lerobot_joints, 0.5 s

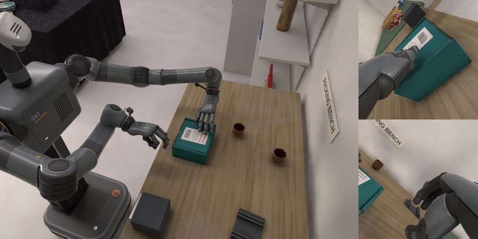R joints 89 29 -98 119 17 -101 112, 516 88 159, 54 -11 -83, 84 6 54, 40, tips 17 19 123, 26 75 125, 6 75 124, -13 40 66. L joints 46 45 -7 54 86 -95 -89, 645 375 56, 15 -10 -98, -6 99 -10, 27, tips 57 -103 74, 33 -142 98, 6 -152 103, -22 -144 97. Torso joints 591. Base. Camera 804 -456 941, -24 65 -72, 94 34 0
{"right_j1.pos": 89.5, "right_j2.pos": 28.7, "right_j3.pos": -98.2, "right_j4.pos": 119.2, "right_j5.pos": 17.4, "right_j6.pos": -101.4, "right_j7.pos": 112.4, "right_grip.pos": 42, "right_thumb_x.pos": 16.8, "right_thumb_y.pos": 18.5, "right_thumb_z.pos": 123.3, "right_index_x.pos": 26.1, "right_index_y.pos": 74.8, "right_index_z.pos": 124.6, "right_middle_x.pos": 5.6, "right_middle_y.pos": 75.1, "right_middle_z.pos": 124.2, "right_ring_x.pos": -13.1, "right_ring_y.pos": 40.2, "right_ring_z.pos": 66.4, "left_j1.pos": 45.6, "left_j2.pos": 44.5, "left_j3.pos": -7.2, "left_j4.pos": 54.2, "left_j5.pos": 85.5, "left_j6.pos": -95.2, "left_j7.pos": -88.8, "left_grip.pos": 28, "left_thumb_x.pos": 57.4, "left_thumb_y.pos": -102.9, "left_thumb_z.pos": 74.4, "left_index_x.pos": 33.2, "left_index_y.pos": -141.7, "left_index_z.pos": 97.8, "left_middle_x.pos": 5.6, "left_middle_y.pos": -151.7, "left_middle_z.pos": 102.9, "left_ring_x.pos": -21.8, "left_ring_y.pos": -143.9, "left_ring_z.pos": 97.2, "t1.pos": 590.7, "forward.pos": 0.0, "left.pos": 0.0, "turn_left.pos": 0.0}

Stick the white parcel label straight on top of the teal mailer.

{"right_j1.pos": 89.5, "right_j2.pos": 28.7, "right_j3.pos": -98.1, "right_j4.pos": 119.2, "right_j5.pos": 17.4, "right_j6.pos": -101.4, "right_j7.pos": 112.4, "right_grip.pos": 42, "right_thumb_x.pos": 16.9, "right_thumb_y.pos": 18.9, "right_thumb_z.pos": 123.2, "right_index_x.pos": 25.9, "right_index_y.pos": 74.9, "right_index_z.pos": 124.5, "right_middle_x.pos": 5.6, "right_middle_y.pos": 75.2, "right_middle_z.pos": 124.1, "right_ring_x.pos": -13.4, "right_ring_y.pos": 40.1, "right_ring_z.pos": 65.6, "left_j1.pos": 42.6, "left_j2.pos": 50.8, "left_j3.pos": -2.8, "left_j4.pos": 60.2, "left_j5.pos": 88.4, "left_j6.pos": -101.1, "left_j7.pos": -86.4, "left_grip.pos": 28, "left_thumb_x.pos": 57.5, "left_thumb_y.pos": -102.9, "left_thumb_z.pos": 74.4, "left_index_x.pos": 33.1, "left_index_y.pos": -142.8, "left_index_z.pos": 96.6, "left_middle_x.pos": 5.6, "left_middle_y.pos": -152.5, "left_middle_z.pos": 102.7, "left_ring_x.pos": -22.0, "left_ring_y.pos": -144.0, "left_ring_z.pos": 97.1, "t1.pos": 590.8, "forward.pos": 0.0, "left.pos": 0.0, "turn_left.pos": 0.0}
